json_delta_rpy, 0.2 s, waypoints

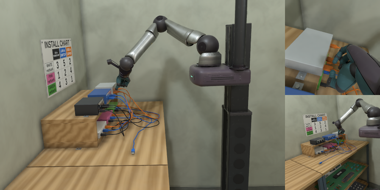R 588 -162 172, 42 -11 -90, -12 -99 7, 8, tips 15 31 105, 17 65 108, 7 44 65, -10 42 58, -22 40 52. Base. Camera 341 1432 496, 5 -97 -22, -100 -4 -5

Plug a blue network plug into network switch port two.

{"arm": {"position": {"x": -36.3, "y": 28.8, "z": 30.2}, "rotation": {"roll": 0.0, "pitch": 0.0, "yaw": 5.5}, "grip": 0.09, "thumb": {"thumb_x": 1.4, "thumb_y": -0.6, "thumb_z": 0.5}, "index": {"index_x": 0.3, "index_y": -0.7, "index_z": -0.4}, "middle": {"middle_x": 0.0, "middle_y": 0.1, "middle_z": 5.9}, "ring": {"ring_x": 0.0, "ring_y": -0.7, "ring_z": 5.3}, "little": {"little_x": 0.0, "little_y": -0.9, "little_z": 5.1}}, "base": {"forward": 0.1, "left": 0.0, "turn_left": 0.0}}
